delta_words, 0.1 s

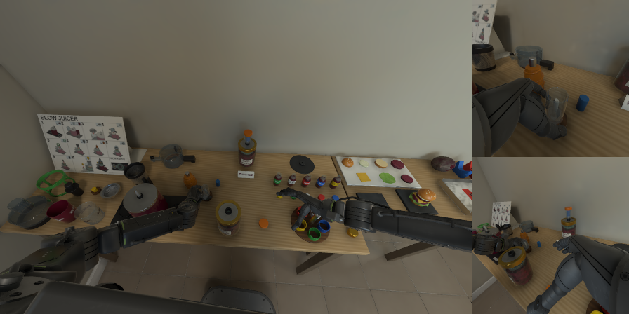R 161 539 242, -73 66 -16, -21 0 98, 81, tips 13 -21 98, 18 99 100, 4 100 99, -11 100 97, -24 97 79. L -143 708 404, 51 73 46, 67 0 -74, 37, tips 13 -5 105, 12 -74 106, 6 -36 62, -8 -34 56, -18 -33 50. Camera 749, 0 75 66, 100 0 0

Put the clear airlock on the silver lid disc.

R right 0i500504497m500500500r500500500l500500500 L right 0 close 6t500496500i500504500m500500500r500500500l499500499
